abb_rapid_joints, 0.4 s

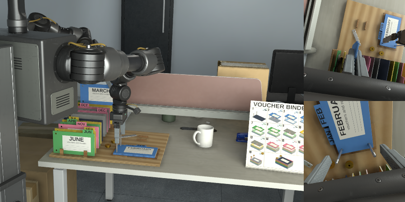R joints 86 10 -112 80 -67 0 53, 546 -108 836, 0 -1 -100, -95 -30 0, 110. L joints 102 4 -128 50 -34 40 -94, 724 47 1016, 13 -45 -88, -96 -29 0, 3. Torso joints 767. Base. Camera -981 -973 1489, 87 41 -27, 43 -90 3
T_ROB_R: MoveAbsJ [85.8,10.0,-112.2,79.8,-67.0,-0.3,53.2], vmax, fine, tool0;
T_ROB_R: g_MoveTo 110.0;
T_ROB_L: MoveAbsJ [102.0,4.2,-127.8,50.5,-34.1,39.6,-94.3], vmax, fine, tool0;
T_ROB_L: g_MoveTo 3.3;
Set_torso [767.3];
Set_base [0.0,0.0,0.0];

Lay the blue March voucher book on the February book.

T_ROB_R: MoveAbsJ [92.6,13.6,-109.8,95.9,-66.3,-8.0,58.0], vmax, fine, tool0;
T_ROB_L: MoveAbsJ [102.9,2.1,-124.8,47.4,-35.0,44.8,-87.4], vmax, fine, tool0;
T_ROB_L: g_MoveTo 0.0;
Set_torso [766.5];
